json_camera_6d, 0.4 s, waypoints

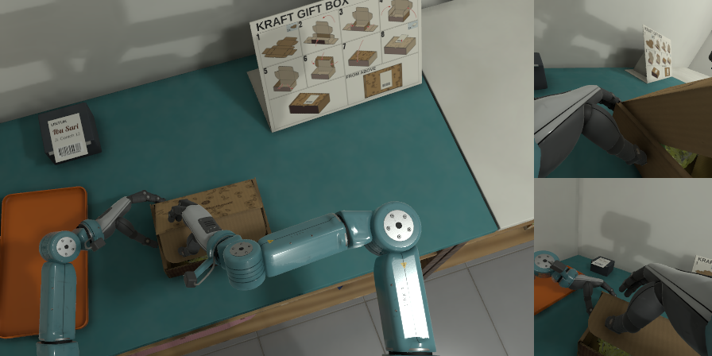R -179 113 1195, -52 30 80, -26 -95 19, 52, tips 15 13 124, 21 80 125, 4 80 125. L -255 101 1348, 81 29 50, -7 91 -41, 89, tips 15 5 124, 22 -99 125, 4 -99 125. Base. Camera 1338, 0 -38 -93
{"right": {"position": [-0.179, 0.113, 1.195], "rotation": [-0.815, 0.112, -0.568, -0.262, -0.946, 0.190], "gripper": 0.052, "thumb": [0.015, 0.013, 0.124], "index": [0.021, 0.080, 0.125], "middle": [0.004, 0.080, 0.125]}, "left": {"position": [-0.255, 0.101, 1.348], "rotation": [0.576, -0.302, -0.760, -0.070, 0.908, -0.414], "gripper": 0.089, "thumb": [0.015, 0.005, 0.124], "index": [0.022, -0.099, 0.125], "middle": [0.004, -0.099, 0.125]}, "base": [0.000, 0.000, 0.000]}

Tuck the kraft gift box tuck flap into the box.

{"right": {"position": [-0.181, 0.112, 1.214], "rotation": [-0.785, 0.189, -0.590, -0.244, -0.970, 0.014], "gripper": 0.052, "thumb": [0.015, 0.013, 0.124], "index": [0.021, 0.081, 0.125], "middle": [0.004, 0.080, 0.125]}, "left": {"position": [-0.255, 0.101, 1.348], "rotation": [0.575, -0.302, -0.760, -0.070, 0.908, -0.414], "gripper": 0.088, "thumb": [0.015, 0.005, 0.124], "index": [0.022, -0.099, 0.125], "middle": [0.004, -0.099, 0.125]}, "base": [0.000, 0.000, 0.000]}
